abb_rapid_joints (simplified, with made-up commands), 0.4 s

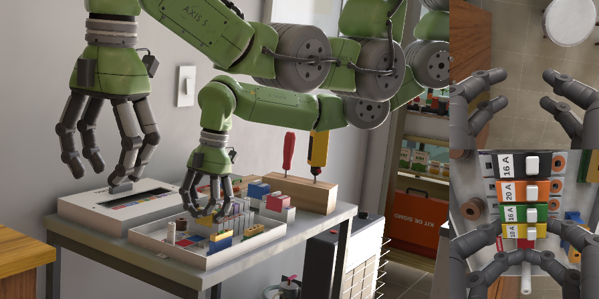R joints -44 7 36 53 148 111 8, 424 155 906, 2 10 -99, -100 0 -2, 38, tips 18 -26 146, 18 28 145, -18 5 140, -18 -5 140. L joints 74 1 81 35 108 162 40, 205 643 1125, 0 0 -100, -99 -11 0, 39, tips 18 28 146, 18 -27 146, -18 -27 146, -18 28 147. Torso joints 837. Base. Camera -324 1145 1313, 57 -80 -21, -80 -59 8
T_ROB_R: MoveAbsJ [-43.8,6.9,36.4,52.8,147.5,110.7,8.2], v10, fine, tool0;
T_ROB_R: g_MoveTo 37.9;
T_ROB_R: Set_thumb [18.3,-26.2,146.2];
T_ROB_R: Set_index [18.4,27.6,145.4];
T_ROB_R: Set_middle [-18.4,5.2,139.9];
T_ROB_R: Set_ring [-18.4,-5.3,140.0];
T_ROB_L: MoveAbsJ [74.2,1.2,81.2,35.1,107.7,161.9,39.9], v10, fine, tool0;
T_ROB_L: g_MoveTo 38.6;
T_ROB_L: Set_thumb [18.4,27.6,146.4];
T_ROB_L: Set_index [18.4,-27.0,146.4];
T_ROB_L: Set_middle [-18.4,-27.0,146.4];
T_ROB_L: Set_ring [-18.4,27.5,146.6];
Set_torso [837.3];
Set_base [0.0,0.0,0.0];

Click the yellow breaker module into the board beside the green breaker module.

T_ROB_R: MoveAbsJ [-43.7,6.3,37.3,53.2,147.2,112.2,7.4], v10, fine, tool0;
T_ROB_R: g_MoveTo 23.1;
T_ROB_R: Set_thumb [18.3,5.1,133.5];
T_ROB_R: Set_index [18.4,-14.2,127.1];
T_ROB_R: Set_middle [-18.4,-10.9,131.1];
T_ROB_R: Set_ring [-18.4,10.8,131.1];
T_ROB_L: MoveAbsJ [74.2,1.1,81.6,34.7,107.6,162.1,39.7], v10, fine, tool0;
T_ROB_L: g_MoveTo 38.4;
T_ROB_L: Set_thumb [18.4,27.7,146.4];
T_ROB_L: Set_index [18.4,-26.6,146.3];
T_ROB_L: Set_middle [-18.4,-26.6,146.3];
T_ROB_L: Set_ring [-18.4,27.6,146.5];
Set_torso [836.4];
Set_base [0.1,-0.1,0.0];
